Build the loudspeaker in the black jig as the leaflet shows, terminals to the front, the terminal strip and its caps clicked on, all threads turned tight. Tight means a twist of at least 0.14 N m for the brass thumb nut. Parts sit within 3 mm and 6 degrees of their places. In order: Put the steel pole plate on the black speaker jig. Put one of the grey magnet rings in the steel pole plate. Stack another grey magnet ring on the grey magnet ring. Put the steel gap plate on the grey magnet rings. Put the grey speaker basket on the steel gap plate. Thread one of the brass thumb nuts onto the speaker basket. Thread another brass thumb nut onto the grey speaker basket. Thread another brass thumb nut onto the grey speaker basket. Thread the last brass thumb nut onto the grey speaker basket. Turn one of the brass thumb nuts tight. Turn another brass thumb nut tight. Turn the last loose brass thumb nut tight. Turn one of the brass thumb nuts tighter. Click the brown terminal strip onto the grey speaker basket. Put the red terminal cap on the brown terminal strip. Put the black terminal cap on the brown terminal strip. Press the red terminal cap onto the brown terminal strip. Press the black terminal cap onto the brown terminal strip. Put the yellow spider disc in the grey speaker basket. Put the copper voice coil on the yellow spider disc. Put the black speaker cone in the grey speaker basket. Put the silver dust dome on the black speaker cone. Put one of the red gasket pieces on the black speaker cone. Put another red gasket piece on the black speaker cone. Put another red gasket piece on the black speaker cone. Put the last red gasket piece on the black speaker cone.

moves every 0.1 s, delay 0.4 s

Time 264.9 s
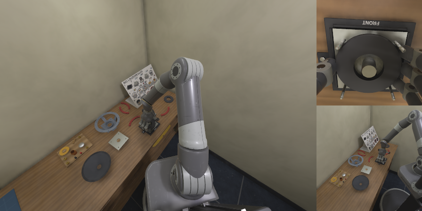C549 R479707380498600498439498421102t500436676i530554678m500562678r470553678e527558346

Rt500497500i500505500m500505500r500505500
Rt500491500i500516500m500510500r500517500
Rt500492500i500513500m500506500r500514500
Rt500497500i500508500m500501500r500509500
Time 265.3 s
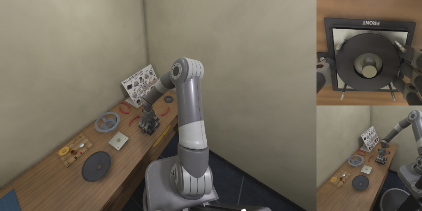C549 R479707380498600498439497421107t500433675i530555678m500564678r470555678e527558346

Rt500501500r500502500
Rt500502500
hold
hold
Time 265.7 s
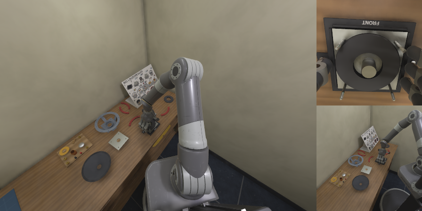C549 R479707380498600499439498421118t500428676i530570678m500570678r470570678e526558345

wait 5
R500499500
R500492500
R500484500
R500477500
R501474500
R500477500
R500485499
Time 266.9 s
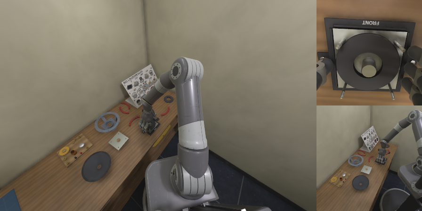C549 R479703380498600499439498421118t500428676i530570678m500570678r470570678e527555344

R500493500
hold
hold
hold
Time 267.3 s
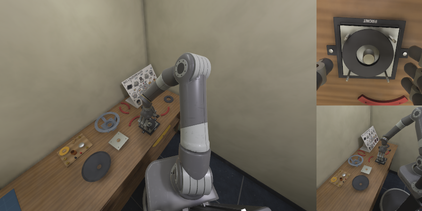C549 R479694380498600499439498421118t500428676i530570678m500570678r470570678e530550339

R500492500
R500486500
R500490499
R500497500
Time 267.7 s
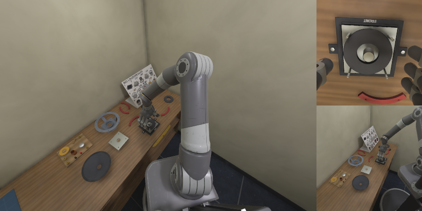C549 R480693380498600499439498421118t500428676i530570678m500570678r470570678e530550338

R500500501
hold
hold
Rt500497501i500509500m500503500r500508499
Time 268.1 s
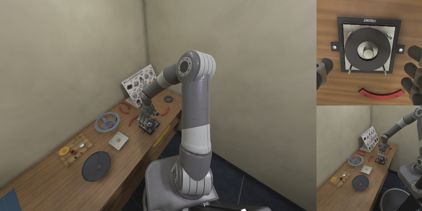C549 R479690380498600499439498421118t500428676i530570678m500570678r470570678e531548336

Rt500490502i500524496m500510501r500521496
Rt500484501i500539489m500516500r500537490
Rt500485500i500538484m500516499r500543482
Rt500492500i500525486m500510499r500532483
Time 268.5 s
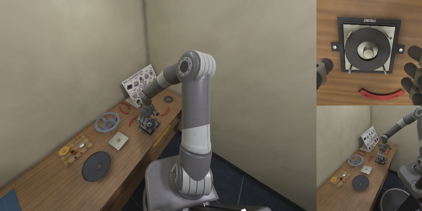C549 R479690380498600499439498421120t500427676i530572678m500570678r470572678e531548336

Rt500494499i500512492
Rt500497499i500507495r500506495
Ri500505496
R501500502t500503499i500504497m500495500
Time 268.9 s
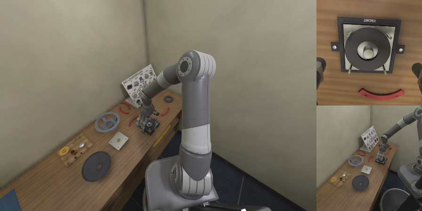C549 R479690380498600499439498421152t500411677i530612666m500588678r470615665e531548336

R507501512500501500500t500512500m500487500
R513503523500502500500t500512500m500488500
R519505535500503500500t500510500m500489500
R523506543500504500500t500508500m500488500
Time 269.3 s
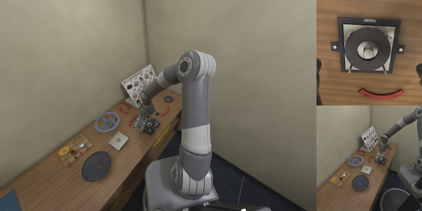C549 R479690380498600499439498421152t500408676i530622659m500590678r470625657e531548337

R525506546500504500500t500507500m500488500
R525506546501504499500t500506499m500489500
R525506545501504499500t500507499m500488500
R524506545501504500500t500507499m500488500
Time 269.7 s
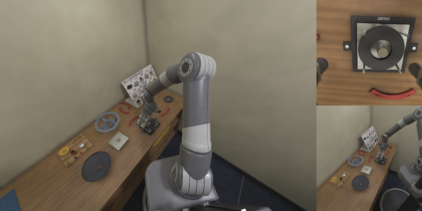C549 R486691392499600499436498423130t500421676i530625657m500575678r470625657e535554342

R524506546501504500500t500508500m500488500
R525506546501504499500t500509500m500488498
R525506546501504499500t500510500m500488493
R525506546501504500500t500510500m500488487
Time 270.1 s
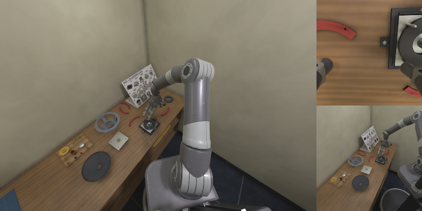C549 R497694412499600498432498427106t500429676i530625657m500559678r470625657e539563350

R525506546501504500500t500510500m500488485
R524506545501503499500t500510500m500490489
R521509541501503499500t500510497m500497495
R519513538502503500500t500512490m500498499
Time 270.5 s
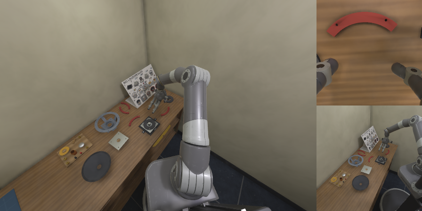C549 R508696432499600498427498431080t500439676i530625657m500543673r470625657e541576357

R514518527502503500500t500512486
R508521514t500512485
R502516505501500499500t500509494i500499501m500495498r500499500
Rt500495504i500500499m500499500r500500499
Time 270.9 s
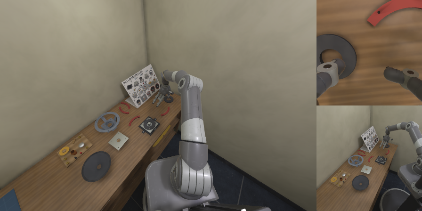C549 R519701453499600499424499435055t500454673i530625657m500532660r470625657e539595364

Rt500497501r500501499
Rt500501497i500501499
Rt500505495m500501500
hold
